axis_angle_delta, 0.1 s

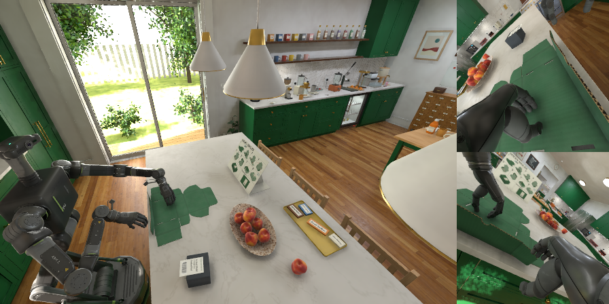R 404 -144 85, 26 -4 -97, 96 -10 26, 62, tips 16 9 124, 21 86 125, 4 86 125, -12 86 122, -28 88 109. L 571 49 17, 0 0 -100, -30 95 0, 28, tips 15 -23 124, 21 -66 125, 4 -67 125, -12 -70 122, -28 -72 109. Base. Camera 658 -1024 1042, 29 80 -53, 94 -35 -1

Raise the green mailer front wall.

right position: 0.1 -0.6 -2.0; rotation: 0.12 0.69 -0.71 3.9; gripper: 6.2; thumb: 0.0 0.0 0.0; index: 0.1 0.0 0.0; middle: 0.0 0.0 0.0; ring: 0.0 0.0 0.0; little: 0.0 0.0 0.0
left position: -0.3 0.1 -1.5; rotation: -0.10 0.95 -0.31 0.3; gripper: 1.2; thumb: 0.0 -0.8 -0.1; index: 0.0 0.1 0.0; middle: 0.0 0.0 0.0; little: 0.0 -0.1 0.0
base: 0.0 0.0 0.0
